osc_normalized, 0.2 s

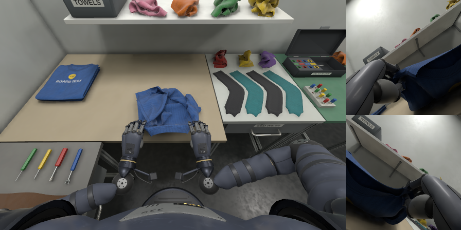R 418 -85 74, 87 11 -48, 48 6 88, 0, tips 17 65 112, 24 74 129, 4 68 125, -13 72 122, -27 74 109. L 417 134 73, 87 -11 -48, -48 6 -88, 0, tips 20 -65 112, 24 -82 128, 3 -75 127, -13 -72 122, -28 -74 109. Base. Head 0 54. Camera 123 0 596, 58 0 -81, 0 -100 0

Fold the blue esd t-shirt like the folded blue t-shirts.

[-0.132, -0.002, -0.129, 0.020, -0.129, -0.003, 1.00, 0.000, 0.000, 0.000, 0.000, -0.007, 0.000, 0.000, 0.000, 0.000, 0.000, 0.000, 0.000, 0.000, 0.000, 0.000, -0.133, -0.001, -0.135, -0.013, -0.145, -0.001, 1.00, 0.000, 0.000, 0.000, 0.000, 0.000, 0.000, 0.000, 0.000, 0.000, 0.000, 0.000, 0.000, 0.000, 0.000, 0.000, 0.000, 0.000, 0.000, 0.000, 0.000]
